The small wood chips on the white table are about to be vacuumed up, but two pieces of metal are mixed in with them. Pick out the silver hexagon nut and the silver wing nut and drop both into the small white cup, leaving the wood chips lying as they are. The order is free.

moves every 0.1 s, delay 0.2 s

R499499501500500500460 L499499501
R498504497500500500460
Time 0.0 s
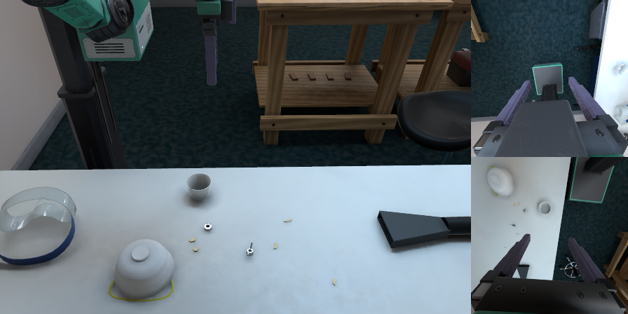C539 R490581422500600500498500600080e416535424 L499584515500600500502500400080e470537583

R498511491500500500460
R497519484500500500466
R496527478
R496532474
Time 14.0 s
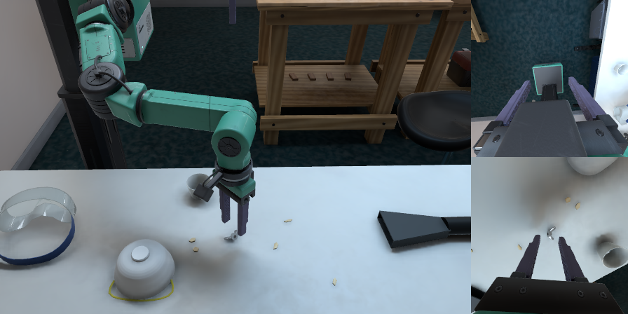C539 R500651379500600500431500573038e435588417 L499584515500600500502500400080e470537583

hold
hold
R499507502500499500500
R498514502500498500500
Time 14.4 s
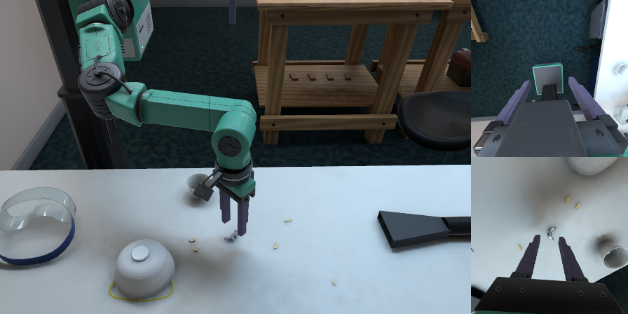C539 R500650379500600500431500573038e435588417 L499584515500600500502500400080e471537583

R498517501500497500500
R499517501500497500492
R499513501
R499507501
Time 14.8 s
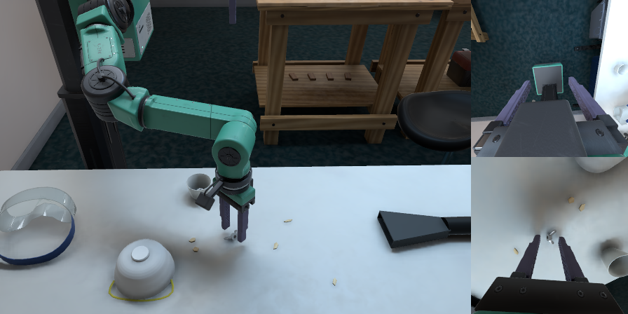C539 R500657379500600500429500570038e436590418 L499584515500600500502500400080e471537583

R499503501
hold
hold
R498500501500499500470
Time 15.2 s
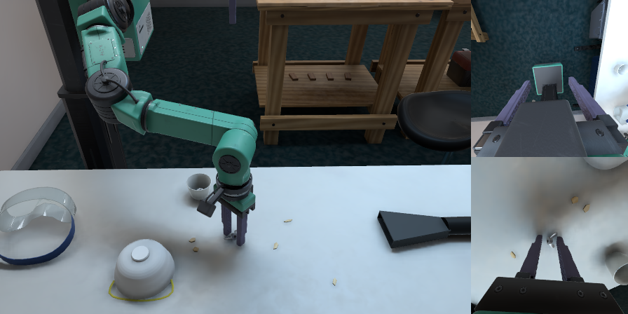C539 R500660379500600500428500570030e437592419 L499584515500600500502500400080e471537583

hold
R498499502500500500500
hold
R499499501
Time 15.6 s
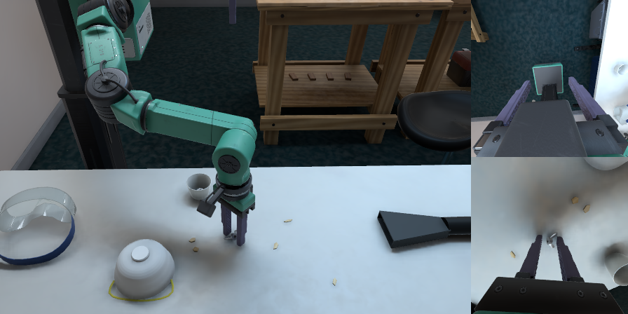C539 R500660379500600500428500569030e437592418 L499584515500600500502500400080e471537583

hold
hold
hold
hold
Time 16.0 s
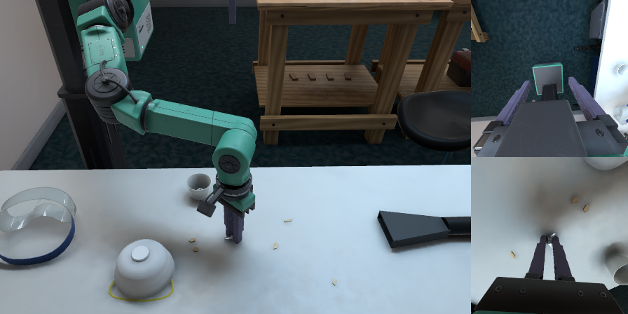C539 R500660379500600500428500569013e437592418 L499584515500600500502500400080e471537583

hold
R498491502
R497481504
R493472509
R488468513e478467488
R488473516e483446488
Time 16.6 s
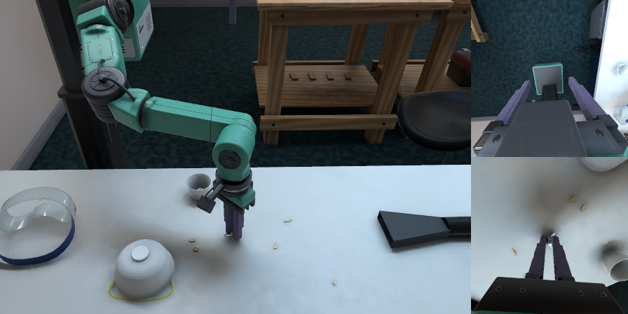C539 R500656380500600500428500569013e435590417 L499584515500600500502500400080e471537583

R490482519e496428496 Le501501498
R489487518e501435504
R491488521
R486486523
